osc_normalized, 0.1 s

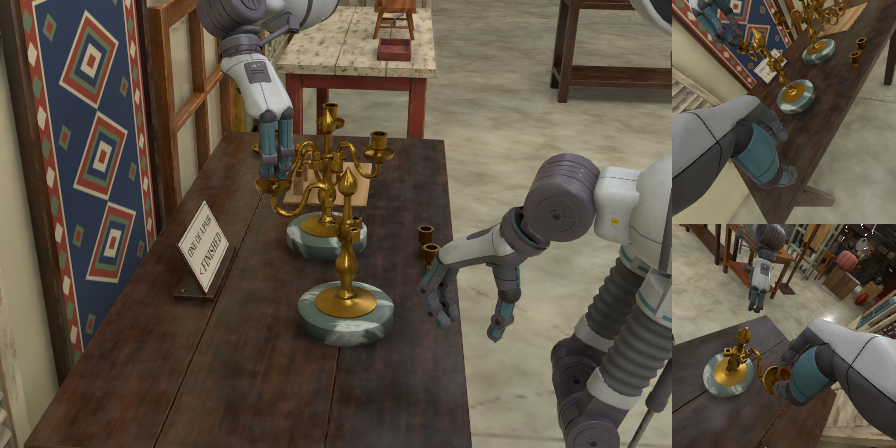R 627 225 277, -2 -5 -100, -46 89 -4, 16, tips 23 37 153, 29 78 155, 5 69 154. L 312 407 136, -1 0 -100, -88 47 1, 50, tips 21 -23 153, 30 -93 154, 6 -93 154. Camera 371 1400 741, 12 -90 -43, -99 -14 1

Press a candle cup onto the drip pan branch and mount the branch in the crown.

[-0.005, -0.002, 0.000, 0.000, -0.005, 0.014, 0.98, 0.000, 0.000, 0.000, 0.000, 0.000, 0.000, 0.000, 0.000, 0.000, 0.000, 0.000, 0.000, 0.000, 0.000, 0.000, 0.16, 0.000, 0.000, 0.000, 0.000, 0.000, 0.000, 0.000, 0.000, 0.000]
